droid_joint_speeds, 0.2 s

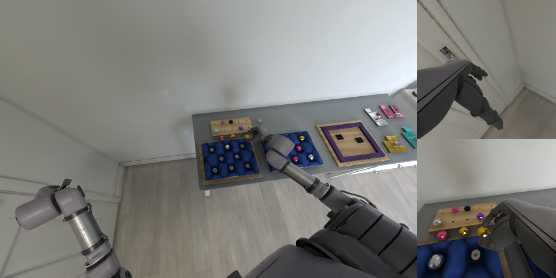R joints -26 39 113 10 -42 89, 421 -421 81, 39 44 -81, 66 -75 -8, 12, tips 14 28 124, 22 65 125, 5 45 64, -12 42 57, -28 39 52. L joints 19 15 95 -9 -79 45, 574 428 168, 15 -3 -99, -71 -70 -9, 96, tips 15 12 123, 26 -105 124, 5 -106 125, -16 -106 122, -40 -102 103. Torso joints 529. Base. Camera 214 -33 802, 39 -24 -89, -52 -85 0

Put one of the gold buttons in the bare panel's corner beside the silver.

[-0.03, 0.00, 0.03, -0.03, -0.01, 0.02, 1.00, 0.000, 0.000, 0.000, 0.000, 0.000, 0.000, 0.000, 0.000, 0.000, 0.000, 0.000, 0.000, 0.000, 0.000, 0.000, 0.00, 0.00, 0.00, 0.00, 0.00, 0.00, 0.00, 0.000, 0.000, 0.000, 0.000, 0.000, 0.000, 0.000, 0.000, 0.000, 0.000, 0.000, 0.000, 0.000, 0.000, 0.000, 0.000, 0.000, 0.000, 0.00]
